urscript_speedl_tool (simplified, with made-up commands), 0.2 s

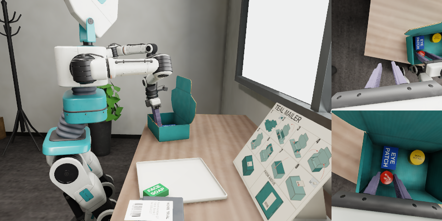R -37 434 1314, 19 98 6, 30 0 -95, 46. L -88 268 1530, 1 100 0, 30 0 -95, 36. Base. Camera 1249, 0 26 97, 100 -1 0

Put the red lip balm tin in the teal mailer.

right: speedl(in_tool([-0.011, -0.001, 0.047, 0.00, 0.00, 0.00]), a=5)
right: rq_move(168)
left: speedl(in_tool([0.000, 0.000, 0.000, 0.00, 0.00, 0.00]), a=5)
left: rq_move(184)
set_base([0.000, 0.000, 0.00])
